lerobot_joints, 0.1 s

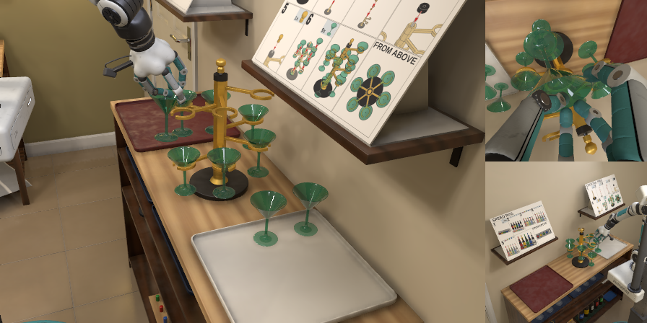R joints 8 -3 134 40 35 -78, 504 33 1179, 39 32 -86, 66 56 50, 13, tips 0 -6 146, 46 -15 147, 11 15 147, -11 15 147, -44 -15 147. Torso joints 808. Base. Camera 417 -1045 1587, 21 85 -49, 97 -23 4
{"j1.pos": 8.0, "j2.pos": -3.5, "j3.pos": 133.8, "j4.pos": 40.2, "j5.pos": 35.3, "j6.pos": -78.5, "grip.pos": 8, "thumb_x.pos": 0.0, "thumb_y.pos": -6.5, "thumb_z.pos": 145.9, "index_x.pos": 45.5, "index_y.pos": -14.6, "index_z.pos": 147.4, "middle_x.pos": 10.7, "middle_y.pos": 15.4, "middle_z.pos": 147.0, "ring_x.pos": -10.9, "ring_y.pos": 14.9, "ring_z.pos": 146.9, "little_x.pos": -44.0, "little_y.pos": -14.8, "little_z.pos": 147.1, "t1.pos": 807.6, "forward.pos": 0.0, "left.pos": 0.0, "turn_left.pos": 0.0}

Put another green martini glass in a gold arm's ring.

{"j1.pos": 6.2, "j2.pos": -1.0, "j3.pos": 131.2, "j4.pos": 39.7, "j5.pos": 34.5, "j6.pos": -76.4, "grip.pos": 8, "thumb_x.pos": 0.0, "thumb_y.pos": -6.3, "thumb_z.pos": 145.8, "index_x.pos": 39.7, "index_y.pos": -13.9, "index_z.pos": 146.3, "middle_x.pos": 11.3, "middle_y.pos": 16.0, "middle_z.pos": 147.5, "ring_x.pos": -11.5, "ring_y.pos": 15.6, "ring_z.pos": 147.4, "little_x.pos": -37.6, "little_y.pos": -13.9, "little_z.pos": 146.1, "t1.pos": 807.6, "forward.pos": 0.2, "left.pos": 0.0, "turn_left.pos": 0.0}
